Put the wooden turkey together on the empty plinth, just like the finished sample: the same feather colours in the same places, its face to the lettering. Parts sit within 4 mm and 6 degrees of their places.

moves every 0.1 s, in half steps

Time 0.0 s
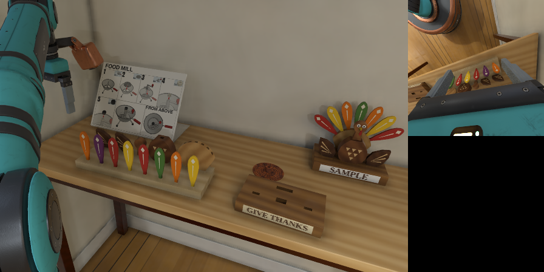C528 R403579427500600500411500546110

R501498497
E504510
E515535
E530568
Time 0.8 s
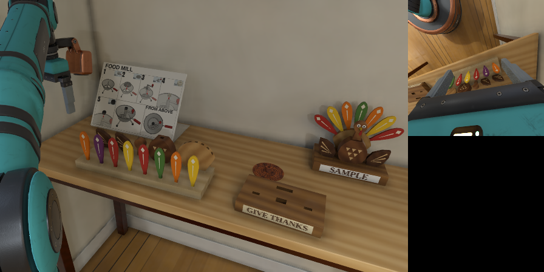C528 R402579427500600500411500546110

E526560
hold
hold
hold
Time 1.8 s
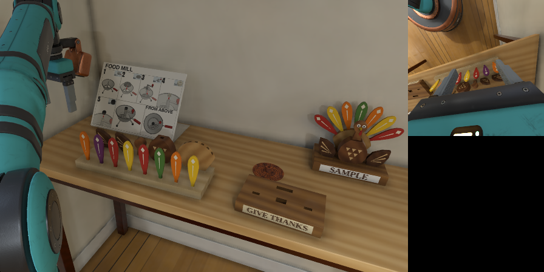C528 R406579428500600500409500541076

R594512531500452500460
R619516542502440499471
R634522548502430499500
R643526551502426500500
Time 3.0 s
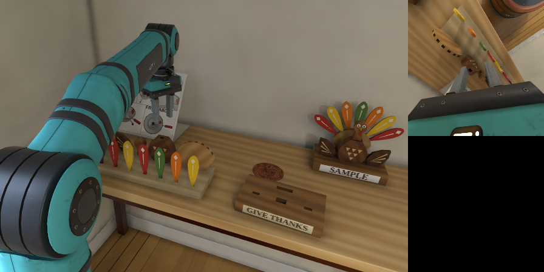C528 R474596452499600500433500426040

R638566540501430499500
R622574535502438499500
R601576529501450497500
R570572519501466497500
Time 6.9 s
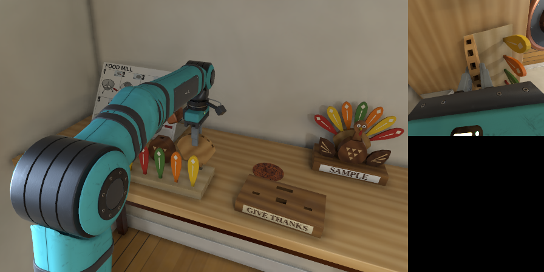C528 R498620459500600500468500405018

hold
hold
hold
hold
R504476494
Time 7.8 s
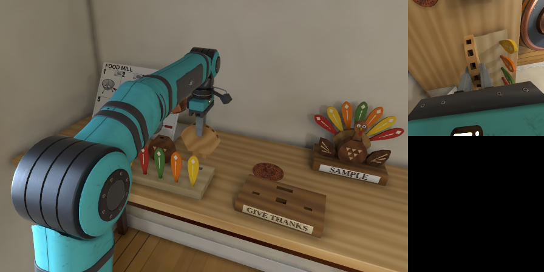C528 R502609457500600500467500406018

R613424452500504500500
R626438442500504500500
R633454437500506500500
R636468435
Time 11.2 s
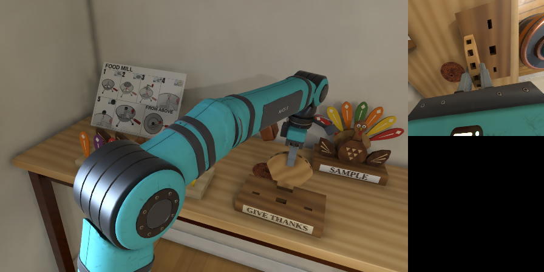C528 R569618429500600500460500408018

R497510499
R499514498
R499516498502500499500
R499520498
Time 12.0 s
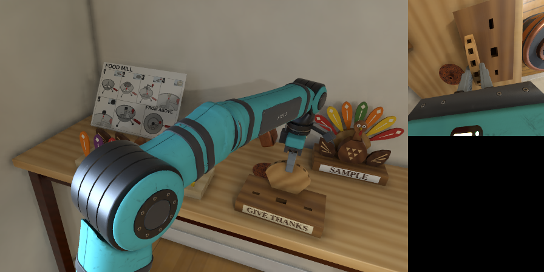C528 R569623429500600501459501409017

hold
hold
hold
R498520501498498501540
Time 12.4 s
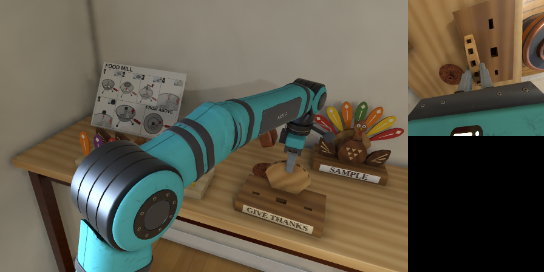C528 R569623429500600501459501409017

hold
hold
R497510499
R496494495502500499500
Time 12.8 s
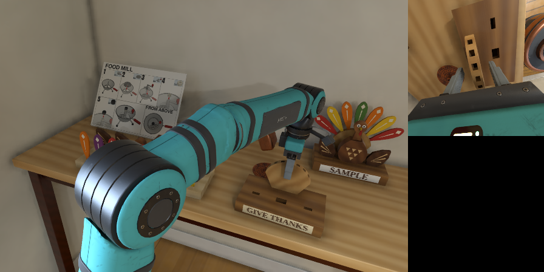C528 R570626429500600500460500408057

R497494497
R497486499
R497468499
R496448500
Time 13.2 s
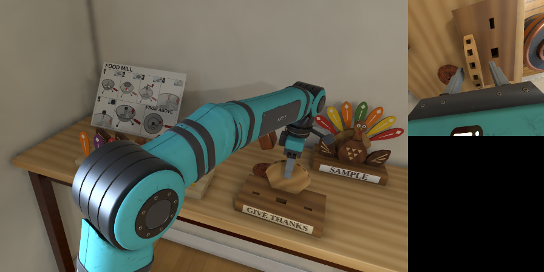C528 R569625429500600501460501408057

R492432501
R471422508
R443416519500498500500
R409416531
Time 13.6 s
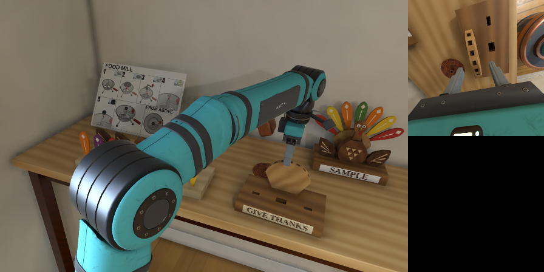C528 R566613430500600501460501408057

R385420541
R369430550500498500500
R360438553500496500500
R355450557
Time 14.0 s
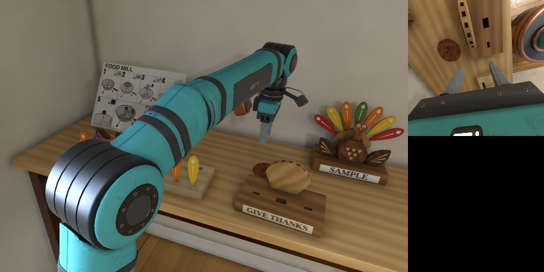C528 R546601438500600500461501408057

R352462560501496502500
R353478563501496502500
R351490565
R351500564501496502500
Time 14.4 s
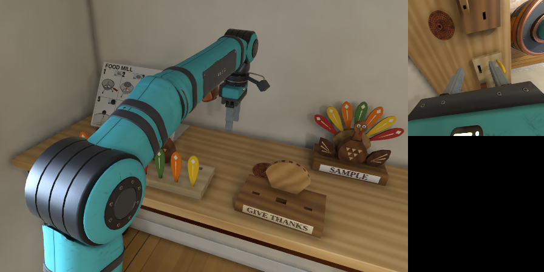C528 R522596448500600500463501407057

R350508561
R351518558501496502500
R350528555
R352540554501496502500
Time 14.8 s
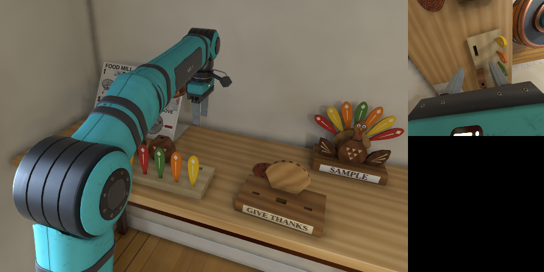C528 R497598458500600500465500406057

R356550554
R367562549501496502500
R384572544
R411576532
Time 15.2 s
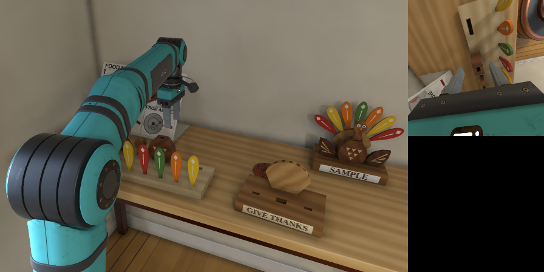C528 R474608467500600500467500406057

R442572521
R469556509
hold
R496512499
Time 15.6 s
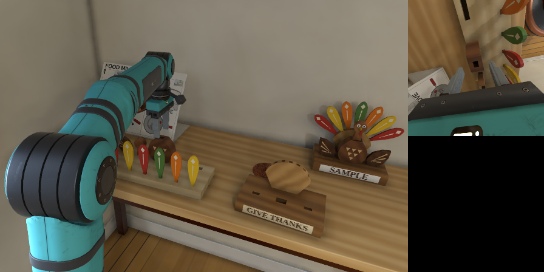C528 R466618470500600500467500406057

R499502498500498500500
hold
R501498497
R501500497
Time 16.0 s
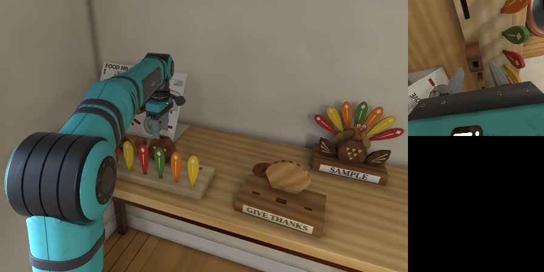C528 R466619470500600500468500405057

R501514497
R501534497
R501552497
R501558497
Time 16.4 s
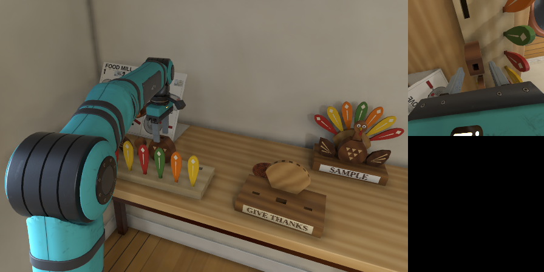C528 R466624470500600500468500405057

R501552497
R501540497
R501522497
hold
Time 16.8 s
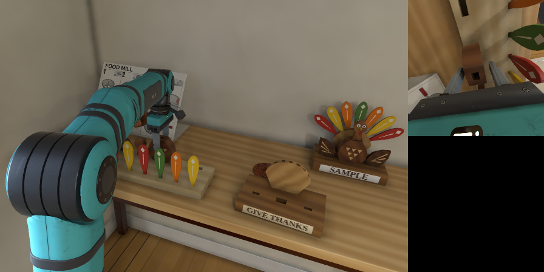C528 R466631470500600500468500405057

hold
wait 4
R503496497
hold
hold
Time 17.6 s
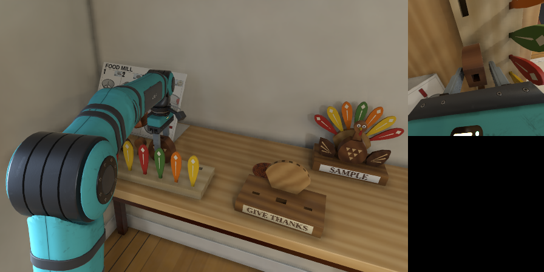C528 R467632470500600500468500405057

hold
hold
R501498497500500500460
R501498497500500500460
R501498497500500500460
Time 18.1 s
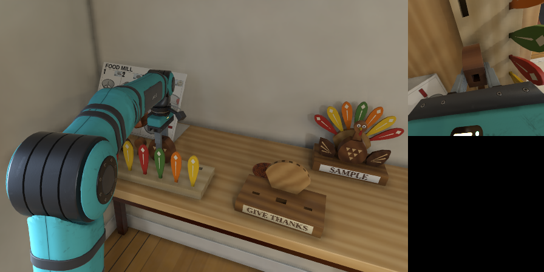C528 R467632470500600500468500405036

R501498497500500500490
R501492497500500500490
R501484497500500500490
R501472496
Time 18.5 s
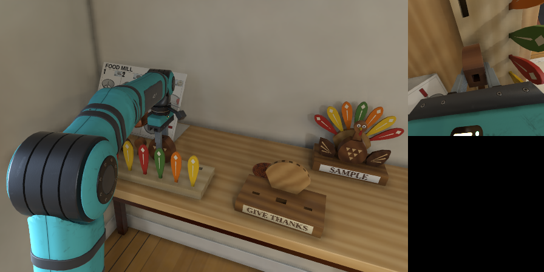C528 R467631470500600500468500405036

R501458496
R501450496
R499446498
R499456498
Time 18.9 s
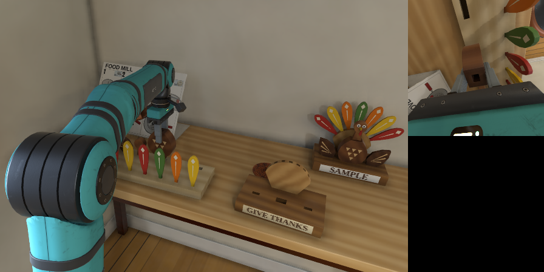C528 R467623470500600500468500405036

R501472497
R501486497
hold
hold
R509478490
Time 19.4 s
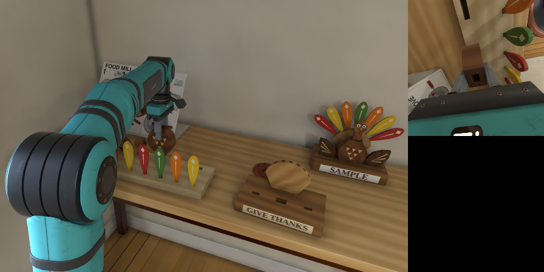C528 R467621470500600500468500405036

R521458482
R547438465502502499500
R574428450
R598428433
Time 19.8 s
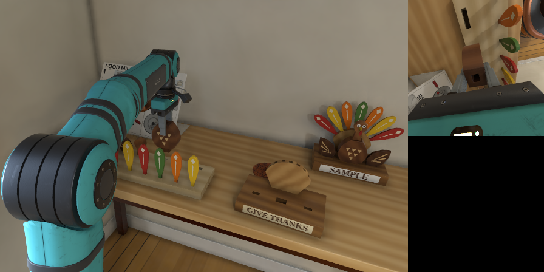C528 R473614466500600500467500405036

R615434422500504500500
R624442417
R629450414500504500500
R633462414500504500500
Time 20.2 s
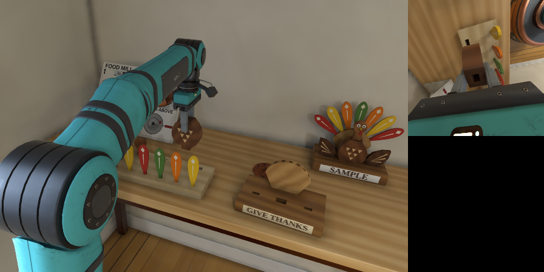C528 R493604453500600501466501406036

R635470415
R637482415499504498500
R639490416499504498500
R640496417499504498500
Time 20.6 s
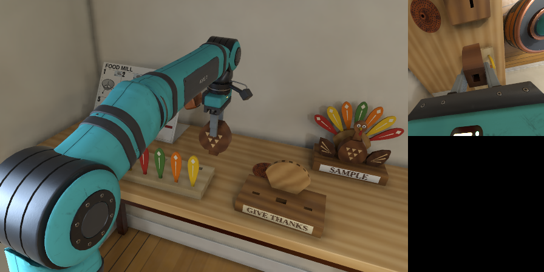C528 R515600439499600501464501407036

R641502422499504498500
R643512426499504498500
R641524428499504498500
R640538430499504498500
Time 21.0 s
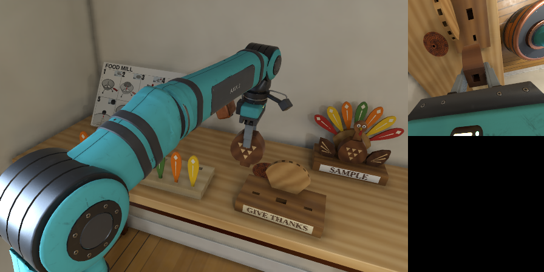C528 R538602427499600501462501408036

R633548434
R615562443
R593570454499502498500
R562572467
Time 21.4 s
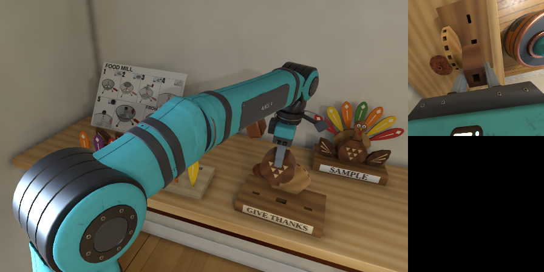C528 R559612417499600501461501408036

R537564480
R515544489
hold
hold
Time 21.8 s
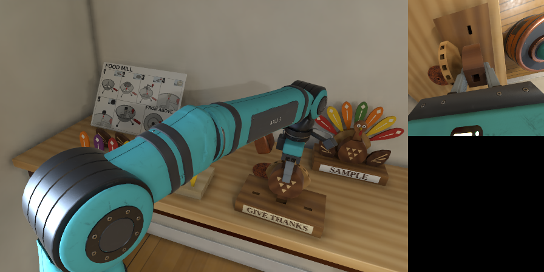C528 R564621415500600501460501408036

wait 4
R496496502
hold
hold
hold
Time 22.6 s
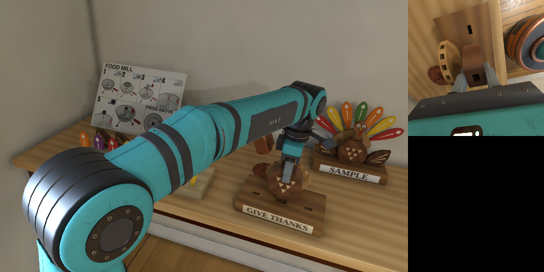C528 R563621415500600501460501408036

R498506501
R498514501498500501500
R498518501
R497518499
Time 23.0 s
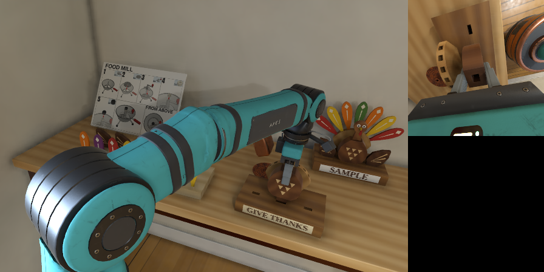C528 R563624415500600500460500408036

R497520499
R497524499
R497524499
R497520499
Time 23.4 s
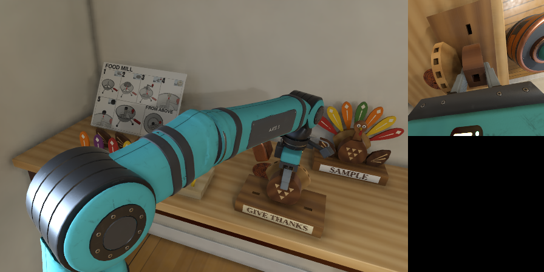C528 R563628415499600500460500408036

R497512499
hold
hold
R497500499500500500515
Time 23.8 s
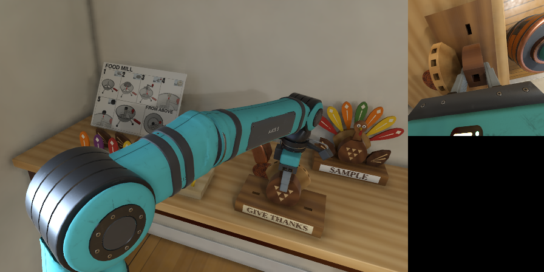C528 R563629415500600500460500408043

hold
hold
hold
R499494498
R499480498
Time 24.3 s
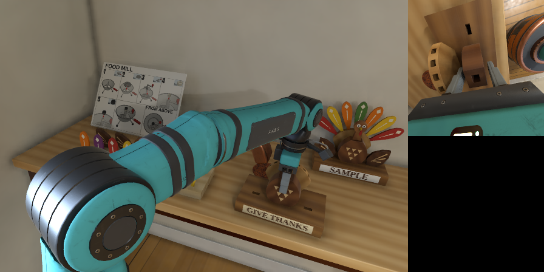C528 R563629415500600500460500408051

R497460499
R492444501
R480436504
R452438514
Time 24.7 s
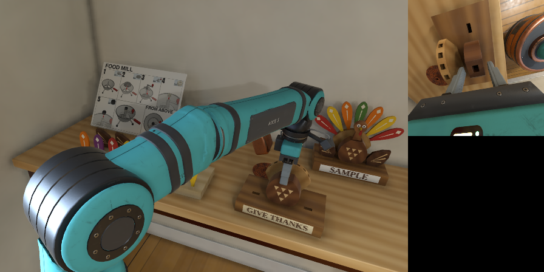C528 R562621416500600500460500408051

R420442526
R385448537
R364454544500498500500
R351462550
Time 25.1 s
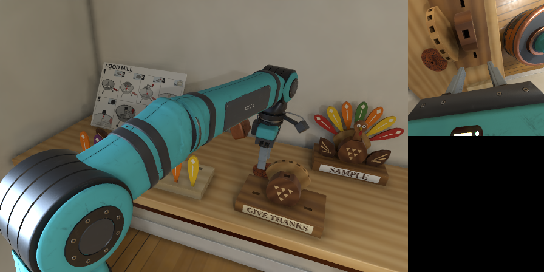C528 R541611423500600500461500408051

R348466551
R346472553501498502500
R346474553503496501500
R346474552
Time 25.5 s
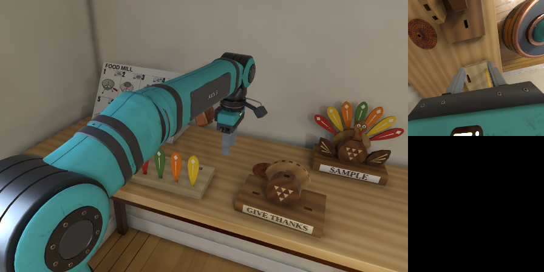C528 R518608431500600500462500408051

R347474553
R349476558501498502500
R352478565
R355484574501496502500
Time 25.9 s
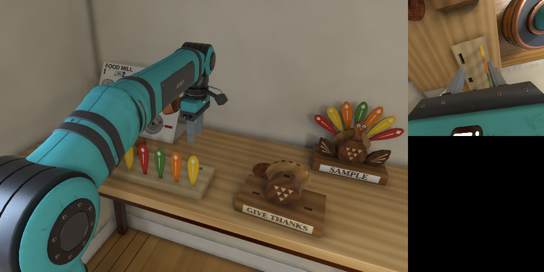C528 R494604441501600500463500407051

R358492581
R359502584
R359510583501498502500
R360514582501498502500
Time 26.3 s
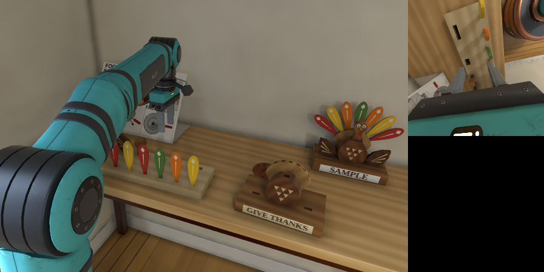C528 R470604455501600500464500407051

R359518580
R359522579501496502500
R359524579
R360528578
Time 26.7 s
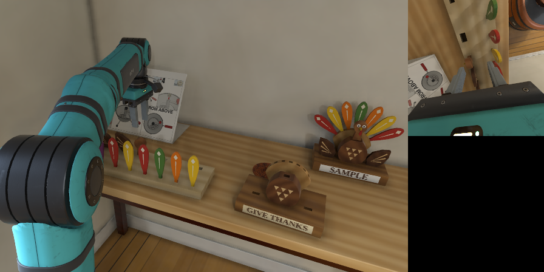C528 R447608468501600500466500406051

R361530579501498502500
R362536578
R364542577501498502500
R373550571
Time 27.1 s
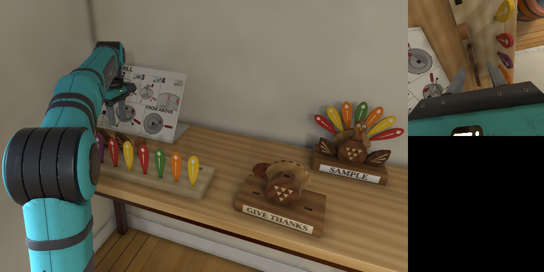C528 R424614481500600500467500406051

R386558562501498502500
R416558545
R447554529
R475536513
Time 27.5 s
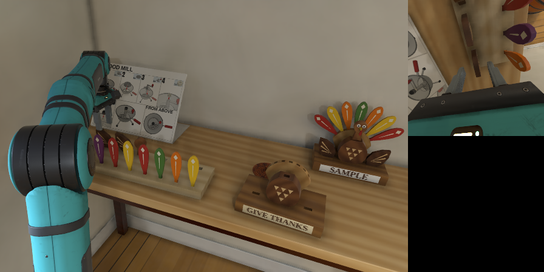C528 R410624489500600500467500406051

hold
R497504499
hold
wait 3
R503496497
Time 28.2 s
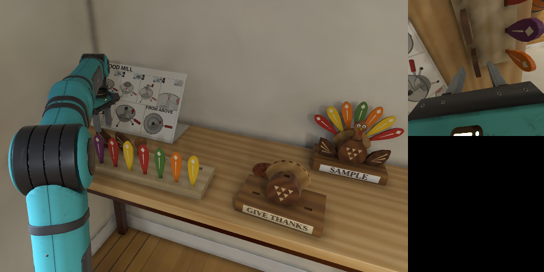C528 R409626490500600500467500405051

hold
hold
hold
hold
R501516497500500500485
